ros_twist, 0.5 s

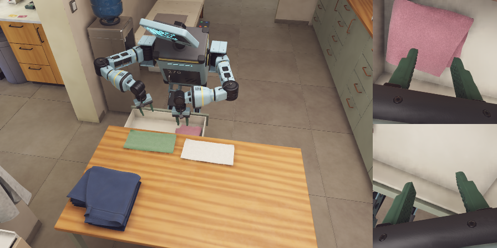R 430 -172 824, -8 18 -98, 53 -83 -19, 59. L 485 77 808, 1 9 -100, 0 -100 -9, 48. Base. Camera 1740 327 2033, -71 -13 -69, -17 98 0

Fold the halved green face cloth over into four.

right_twist: {linear: {x: 0.000, y: 0.000, z: 0.000}, angular: {x: 0.00, y: 0.00, z: 0.00}}
right_gripper: {position: 0.059}
left_twist: {linear: {x: 0.001, y: -0.074, z: -0.093}, angular: {x: 0.06, y: 0.00, z: 0.00}}
left_gripper: {position: 0.042}
cmd_vel: {linear: {x: 0.000, y: 0.000}, angular: {z: 0.000}}
